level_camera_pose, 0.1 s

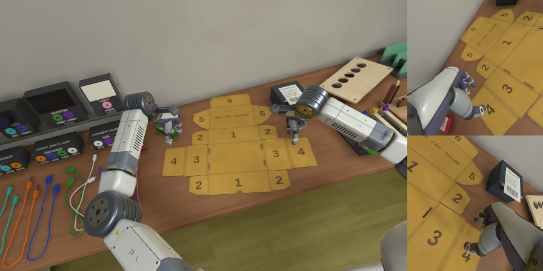R 236 701 602, -1 97 -23, 1 23 97, 35, tips 15 12 124, 15 80 126, 6 43 74, -10 40 66, -21 39 59. L -196 638 588, 3 97 -23, -34 -21 -92, 30, tips 15 -16 125, 15 -78 125, 6 -44 74, -10 -40 66, -22 -39 59. Base. Camera 736, -10 73 67, 99 14 0
R559675400499597477501523597035t500500500i500500500m500500500r500500500l500500500 L451659397503597477466479408030t500500500i500500500m500500500r500500500l500500500 B500500500

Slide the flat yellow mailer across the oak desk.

R559678400499597477501523597034t500502500i500501500 L447669401502596474460477412034t500502500i500498500
